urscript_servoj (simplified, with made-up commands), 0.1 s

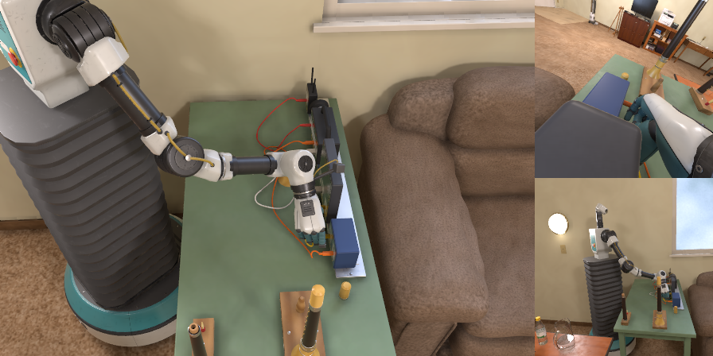R joints 7 34 56 -7 -76 133, 300 -657 800, 20 -22 -96, -68 -73 3, 13, tips 17 28 106, 17 67 108, 7 43 74, -10 40 66, -21 39 60. Torso joints 449. Base. Camera -334 -1082 1922, 46 46 -76, 72 -69 1
servoj([0.1169, 0.5983, 0.9774, -0.1187, -1.3256, 2.3141])
rq_move(222)
set_thumb([0.017, 0.028, 0.106])
set_index([0.017, 0.067, 0.108])
set_middle([0.007, 0.043, 0.074])
set_ring([-0.010, 0.040, 0.066])
set_little([-0.021, 0.039, 0.060])
set_torso([0.449])
set_base([0.000, 0.000, 0.0000])

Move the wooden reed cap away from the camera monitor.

servoj([0.1131, 0.6010, 0.9838, -0.1154, -1.3289, 2.3141])
set_thumb([0.017, 0.027, 0.106])
set_index([0.017, 0.066, 0.108])
set_middle([0.007, 0.043, 0.073])
set_base([0.000, 0.000, 0.0001])
